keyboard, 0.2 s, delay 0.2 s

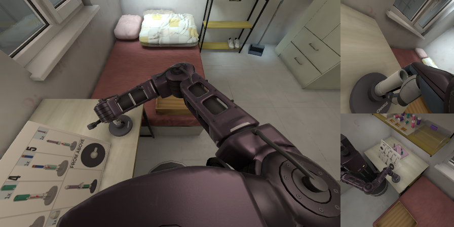R -267 500 271, 0 100 0, -51 0 86, 31, tips 13 19 104, 18 62 105, 4 64 105, -10 66 102, -23 67 91. Base. Camera 1356, 0 87 50, 100 0 0

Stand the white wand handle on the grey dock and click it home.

> a2 f2 s1 z8
